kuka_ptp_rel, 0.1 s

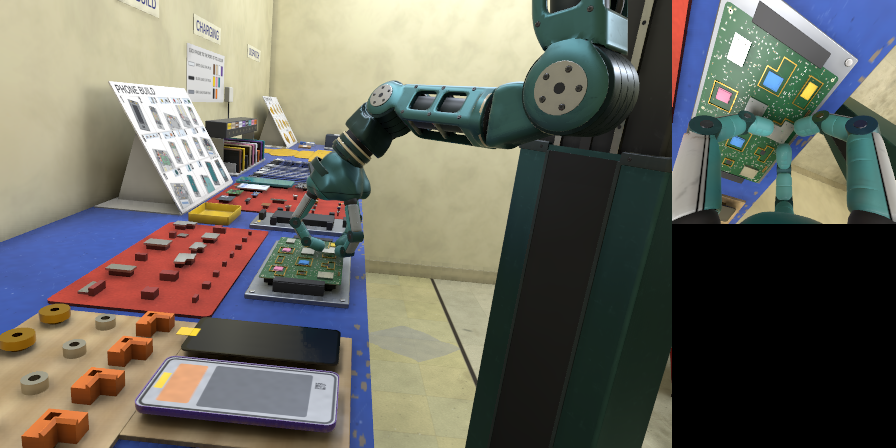R joints 72 -20 110 32 -65 124, 200 -196 29, 0 0 -100, -92 40 0, 27, tips 0 -22 136, 19 11 136, -19 11 136. Torso joints 813. Base. Camera 474 457 262, -38 -89 -25, -93 37 9

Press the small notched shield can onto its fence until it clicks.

PTP_REL {A1 0.15, A2 0.04, A3 -0.38, A4 0.15, A5 0.21, A6 -0.34}
GRIP(12.3)
